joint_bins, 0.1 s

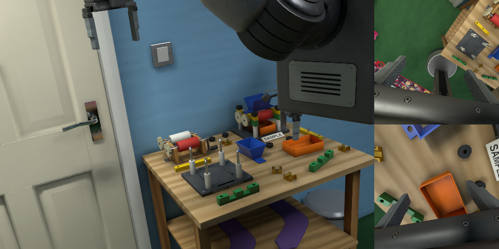R joints 83 49 -124 107 -51 -15 -89, 429 -357 89, 2 2 -100, 79 -61 0, 106. L joints 137 18 -130 88 -71 44 151, 556 226 518, 0 0 -100, 0 -100 0, 110. Torso joints 876. Base. Camera -236 743 611, 70 -63 -34, -70 -71 -12

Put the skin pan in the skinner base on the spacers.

121 134 132 126 128 124 109 245 128 128 128 129 128 127 128 255 129 128 128 128
